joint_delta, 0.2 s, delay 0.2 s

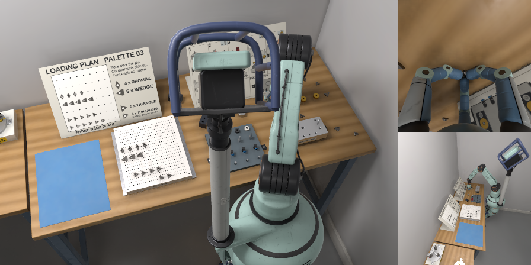R joints 28 38 103 7 33 -50, 422 -238 -3, 0 0 -100, 96 27 0, 8, tips 0 -13 131, 10 6 131, -10 6 131. Torso joints 283. Base. Camera -523 415 1409, 53 -17 -83, -31 -95 -1

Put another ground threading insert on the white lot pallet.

R500476507497518504492t500502499i495497497m505497498 B500500500
